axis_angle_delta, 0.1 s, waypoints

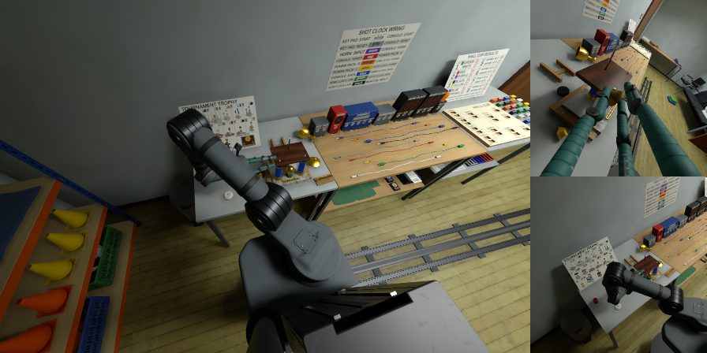R 494 -29 976, 21 -94 -28, -24 -33 91, 32. Base. Head -17 56. Camera 8 148 1613, 53 -16 -83, -29 -96 0

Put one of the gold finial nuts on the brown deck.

position: 0.9 -3.2 1.2; rotation: -0.71 0.68 0.19 15.4; gripper: 2.8
base: 0.0 0.0 0.0
head: -0.4 0.0
